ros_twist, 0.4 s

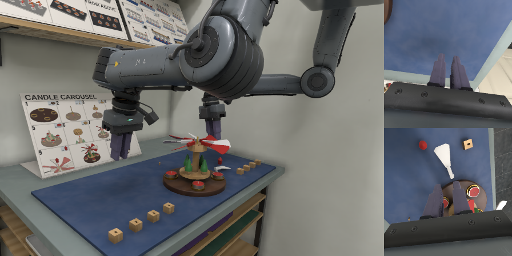R 374 -142 993, -19 -5 -98, -98 11 19, 22. L 419 254 990, 17 0 -98, 0 100 0, 15. Base. Camera -136 644 1203, 61 -77 -19, -77 -63 7

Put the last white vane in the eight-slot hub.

right_twist: {linear: {x: -0.005, y: -0.010, z: -0.154}, angular: {x: 0.25, y: 0.58, z: 0.44}}
right_gripper: {position: 0.022}
left_twist: {linear: {x: 0.000, y: 0.000, z: 0.000}, angular: {x: 0.00, y: 0.00, z: 0.00}}
left_gripper: {position: 0.015}
cmd_vel: {linear: {x: 0.000, y: 0.000}, angular: {z: 0.000}}
